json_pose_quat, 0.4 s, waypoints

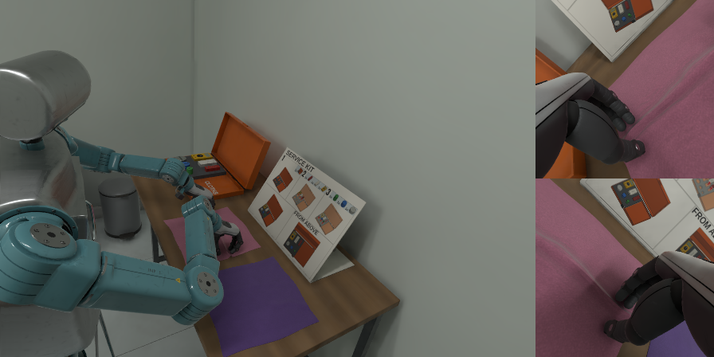R 523 29 15, 0 1 -100, 100 1 0, 28, tips 15 24 124, 21 67 125, 4 67 125. L 522 247 15, 0 0 -100, -100 -1 0, 24, tips 15 -26 125, 21 -65 126, 4 -65 125. Base. Camera 165 -702 730, 49 74 -47, 86 -50 12
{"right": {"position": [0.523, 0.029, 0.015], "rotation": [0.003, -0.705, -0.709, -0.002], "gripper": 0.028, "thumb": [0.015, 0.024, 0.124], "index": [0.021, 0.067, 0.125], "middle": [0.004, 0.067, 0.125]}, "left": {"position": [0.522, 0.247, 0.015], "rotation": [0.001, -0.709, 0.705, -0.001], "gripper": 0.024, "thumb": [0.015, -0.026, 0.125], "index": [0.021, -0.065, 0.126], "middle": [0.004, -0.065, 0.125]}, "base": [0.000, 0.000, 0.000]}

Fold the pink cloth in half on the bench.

{"right": {"position": [0.523, 0.029, 0.012], "rotation": [0.001, -0.705, -0.709, -0.002], "gripper": 0.016, "thumb": [0.015, 0.031, 0.125], "index": [0.021, 0.061, 0.126], "middle": [0.004, 0.060, 0.125]}, "left": {"position": [0.522, 0.248, 0.012], "rotation": [0.000, -0.709, 0.705, 0.000], "gripper": 0.007, "thumb": [0.016, -0.034, 0.124], "index": [0.021, -0.056, 0.125], "middle": [0.004, -0.057, 0.125]}}
